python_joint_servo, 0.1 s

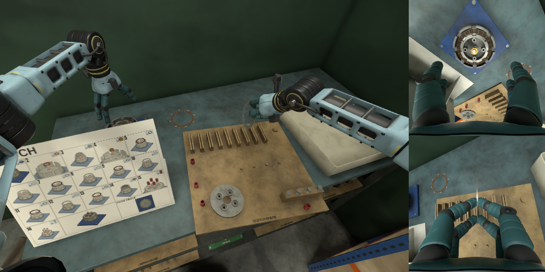R joints 79 32 -88 78 -108 46 -50, 658 -77 184, 51 36 -78, 26 -93 -26, 0, tips 19 -5 130, 19 6 131, -19 6 130, -19 -5 130. L joints 83 44 -81 48 -95 90 -15, 592 412 188, -1 -3 -100, 95 -31 1, 112, tips 19 66 131, 19 -66 131, -19 -66 131, -19 66 131. Torso joints 749. Base. Head 10 50. Camera 131 15 645, 64 11 -76, 17 -98 0
right.servo_j([1.383, 0.560, -1.541, 1.369, -1.892, 0.807, -0.864])
right.gripper.move(0.000)
right.move_thumb(0.019, -0.005, 0.130)
right.move_index(0.019, 0.006, 0.131)
right.move_middle(-0.019, 0.006, 0.130)
right.move_ring(-0.019, -0.005, 0.130)
left.servo_j([1.448, 0.773, -1.409, 0.837, -1.653, 1.569, -0.260])
left.gripper.move(0.112)
left.move_thumb(0.019, 0.066, 0.131)
left.move_index(0.019, -0.066, 0.131)
left.move_middle(-0.019, -0.066, 0.131)
left.move_ring(-0.019, 0.066, 0.131)
torso.move(0.749)
base.move(0.000, 0.000, 0.000)
head.move(0.175, 0.866)

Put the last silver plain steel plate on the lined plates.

right.servo_j([1.284, 0.778, -1.413, 1.697, -1.722, 0.709, -0.625])
right.move_thumb(0.019, 0.018, 0.116)
right.move_index(0.019, -0.027, 0.106)
right.move_middle(-0.019, -0.025, 0.107)
right.move_ring(-0.019, 0.027, 0.107)
left.servo_j([1.504, 0.670, -1.381, 0.789, -1.606, 1.664, -0.218])
left.move_thumb(0.019, 0.066, 0.132)
